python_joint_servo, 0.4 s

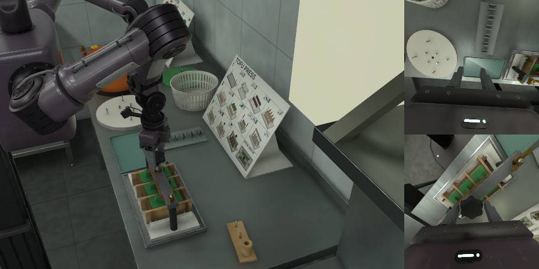R joints 120 11 -133 124 -45 7 -128, 345 -60 190, 0 0 -100, 62 78 0, 59. L joints 122 66 -132 117 -74 5 -43, 409 320 231, 0 0 -100, 0 -100 0, 40. Torso joints 884. Base. Camera 124 -1076 1008, 28 77 -58, 94 -35 -2
right.servo_j([2.097, 0.199, -2.319, 2.156, -0.787, 0.119, -2.238])
right.gripper.move(0.059)
left.servo_j([2.126, 1.157, -2.300, 2.037, -1.284, 0.093, -0.759])
left.gripper.move(0.040)
torso.move(0.884)
base.move(0.000, 0.000, 0.000)

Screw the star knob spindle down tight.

right.servo_j([2.150, 0.153, -2.372, 2.161, -0.708, 0.142, -2.905])
left.servo_j([2.127, 1.157, -2.299, 2.037, -1.285, 0.094, -0.758])
